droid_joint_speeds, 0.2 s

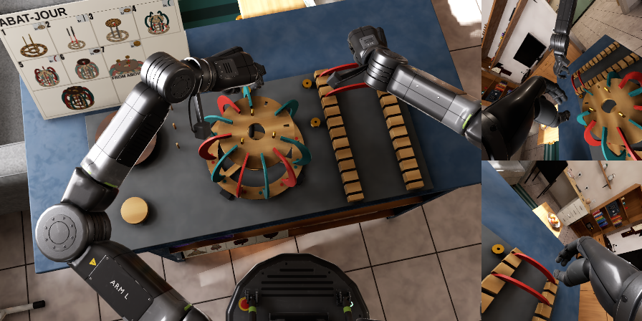R joints 97 12 -122 61 63 -41 55, 692 -94 138, 17 -20 -97, 96 24 12, 14, tips 15 32 125, 23 61 125, 6 61 125, -10 40 66, -21 39 59. L joints 87 54 -73 91 109 -59 -40, 539 190 293, 22 -13 -97, -32 93 -20, 20, tips 15 -29 125, 24 -64 126, 6 -64 126, -10 -41 66, -21 -39 60. Torso joints 323. Base. Camera 138 191 1165, 27 1 -96, 0 -100 -1

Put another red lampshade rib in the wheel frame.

[-0.43, -0.19, 0.20, -0.45, -0.48, -0.11, -0.07, 0.86, 0.000, 0.000, 0.000, 0.000, 0.000, 0.000, 0.000, 0.000, 0.000, 0.000, 0.000, 0.000, 0.000, 0.000, 0.000, -0.08, -0.10, 0.25, 0.24, 0.33, -0.10, -1.03, 0.79, 0.000, 0.000, 0.000, 0.000, 0.000, 0.000, 0.000, 0.000, 0.000, 0.000, 0.000, 0.000, 0.000, 0.000, 0.000, -0.002, 0.000, 0.000, 0.00]
